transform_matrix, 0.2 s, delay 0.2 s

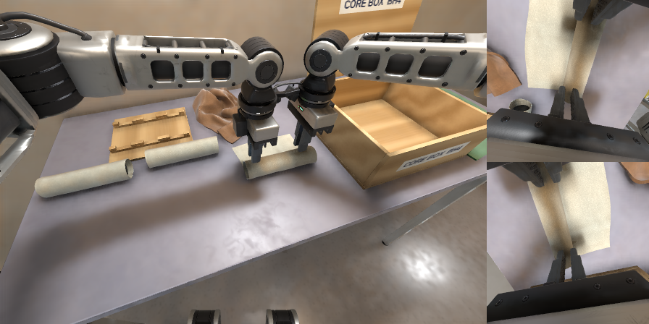R 480 -142 55, 0 0 -100, 95 30 0, 12. L 443 -26 55, 0 0 -100, -96 -30 0, 12. Base. Head 0 49. Camera 118 0 399, 66 0 -75, 0 -100 0
right matrix: -0.298 0.955 -0.002 0.480 0.955 0.298 0.000 -0.142 0.000 -0.002 -1.000 0.055; gripper: 0.012
left matrix: 0.296 -0.955 -0.004 0.443 -0.955 -0.296 -0.001 -0.026 0.000 0.004 -1.000 0.055; gripper: 0.012
base: 0.000 0.000 0.000
head: -0.002 0.850

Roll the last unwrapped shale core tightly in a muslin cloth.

right matrix: -0.298 0.954 -0.003 0.497 0.954 0.298 0.000 -0.137 0.001 -0.003 -1.000 0.051
left matrix: 0.297 -0.955 -0.002 0.461 -0.955 -0.297 -0.001 -0.021 0.000 0.002 -1.000 0.052
